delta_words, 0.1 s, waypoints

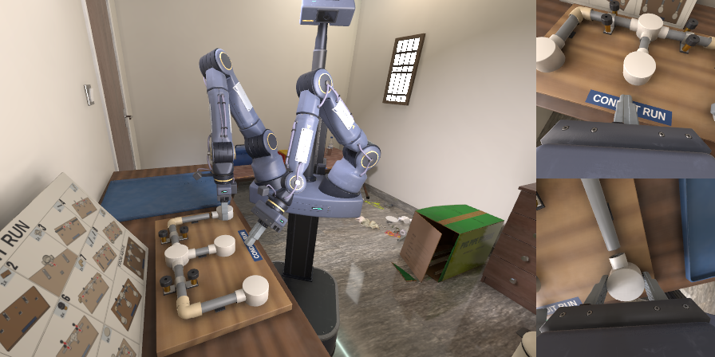R -141 440 775, 0 100 0, -20 0 98, 60. L -38 442 607, -57 72 -39, -57 -1 82, 0. Base. Camera 478, 1 36 93, 100 -4 0

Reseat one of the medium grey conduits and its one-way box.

R left 12 up 1 near 6 close 9 L right 9 down 15 away 3 tipaway 1 tipright 3 B500500500
